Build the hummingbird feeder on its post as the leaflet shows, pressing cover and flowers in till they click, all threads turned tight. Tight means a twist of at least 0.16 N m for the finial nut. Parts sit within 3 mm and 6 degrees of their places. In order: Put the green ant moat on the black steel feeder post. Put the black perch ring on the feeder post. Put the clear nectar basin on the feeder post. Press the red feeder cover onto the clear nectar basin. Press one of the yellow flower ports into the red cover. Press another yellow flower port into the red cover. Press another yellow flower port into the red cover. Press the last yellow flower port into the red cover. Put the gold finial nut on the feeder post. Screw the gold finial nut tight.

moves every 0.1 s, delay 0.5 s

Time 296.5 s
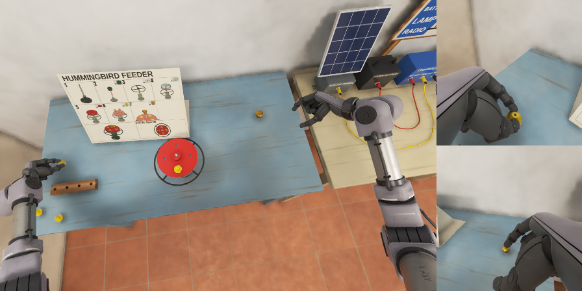C569 R568655334440578483486511598032t515514625i523578626m505544574r489540566l473538559e608631238 L344695306541577549585487449002t515467624i521443626m505456568r489460560l473462555e394631208

L551481503500518499500
L551481503500518499500m500499499r500499499l500499499
L552480503500518499500
L552481503500517499500
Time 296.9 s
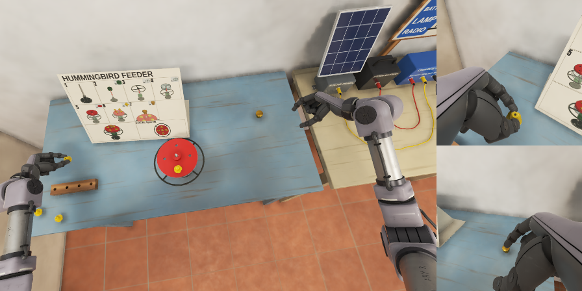C569 R568655334440578483486511598032t515514625i523578626m505544574r489540566l473538559e608631238 L363683306550577540574487434002t514467624i521443626m505456565r488459557l473461553e393631197

L551481503500517499500
L551480503500518499500
L552480504500518499500
L553480504500518499500
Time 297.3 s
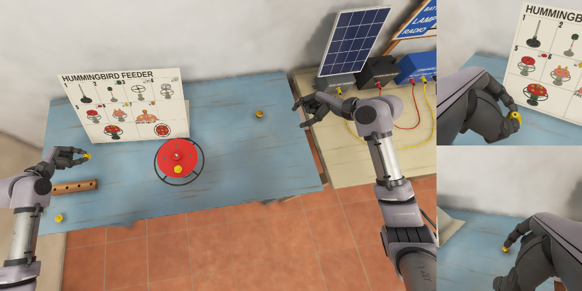C569 R570656335440578482485511598032t515514625i523578626m505544574r489540566l473538559e610631239 L387675307558577526555487418002t514467624i521443626m505455563r488458556l472460551e397633195

L553480504500517500500
L552480503500517500500
L553480504500518499500t504489497r500499500l500499500
L553480504500518499500
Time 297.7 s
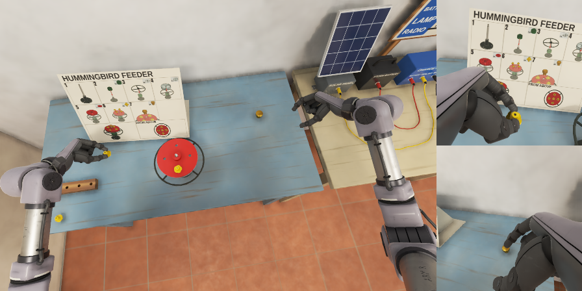C569 R568655334440578483486511598032t515514625i523578626m505544574r489540566l473538559e607631238 L405667307562577513536486408002t514467624i521443626m505455563r488458556l472460551e399635197

L554482504500518499500
L553488503500518500500
L553499503500518500500
L553511503499518500500
